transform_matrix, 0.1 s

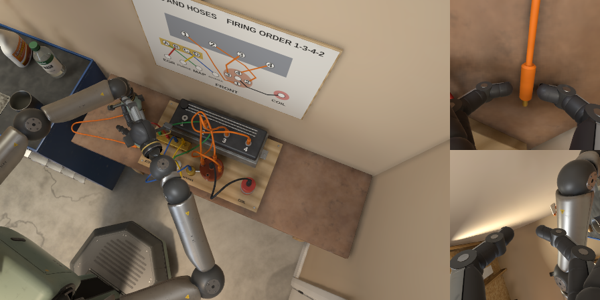R 622 34 418, 42 91 1, -32 16 -93, 27, tips 0 -23 145, 23 102 129, 0 21 146, -23 102 129. L 716 183 3, 4 -3 -100, 67 74 0, 26, tips 0 23 129, 23 -103 129, 0 -21 130, -23 -103 129. Base. Camera 435 -447 1309, 25 16 -96, 54 -84 0
right matrix: 0.849 -0.322 0.418 0.622 -0.387 0.157 0.908 0.034 -0.358 -0.934 0.009 0.418; gripper: 0.027; thumb: 0.000 -0.023 0.145; index: 0.023 0.102 0.129; middle: 0.000 0.021 0.146; ring: -0.023 0.102 0.129
left matrix: -0.739 0.673 0.039 0.716 0.672 0.740 -0.035 0.183 -0.052 0.001 -0.999 0.003; gripper: 0.026; thumb: 0.000 0.023 0.129; index: 0.023 -0.103 0.129; middle: 0.000 -0.021 0.130; ring: -0.023 -0.103 0.129
base: 0.000 0.000 0.000

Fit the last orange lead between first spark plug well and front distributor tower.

right matrix: 0.850 -0.322 0.418 0.622 -0.388 0.157 0.908 0.034 -0.358 -0.934 0.008 0.418; thumb: 0.000 -0.023 0.144; middle: 0.000 0.022 0.147
left matrix: -0.739 0.673 0.040 0.718 0.672 0.740 -0.033 0.184 -0.051 0.003 -0.999 0.002; gripper: 0.017; thumb: 0.000 0.018 0.129; index: 0.023 -0.103 0.130; middle: 0.000 -0.016 0.130; ring: -0.023 -0.102 0.128
